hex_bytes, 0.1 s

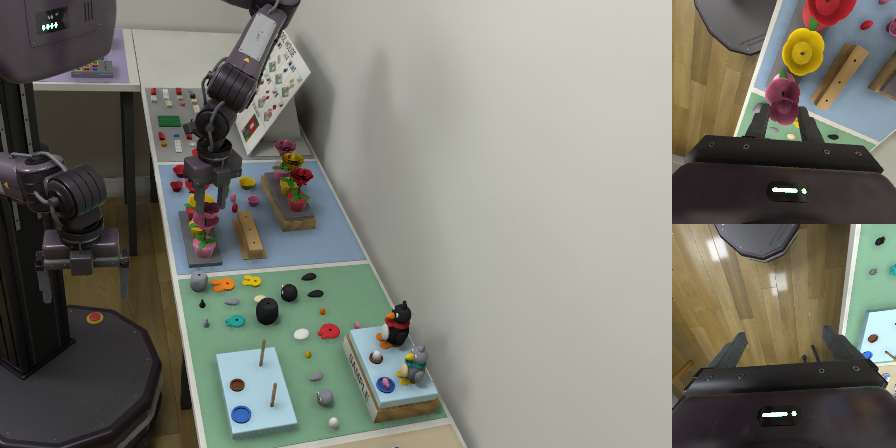R -297 802 804, 0 100 0, 97 0 26, 110. L -136 820 1121, -1 100 0, 79 1 61, 40. Base. Camera 975, 10 59 80, 99 -16 0

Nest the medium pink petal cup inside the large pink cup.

8008008008008008000007EE7FB804800800800A47800800800
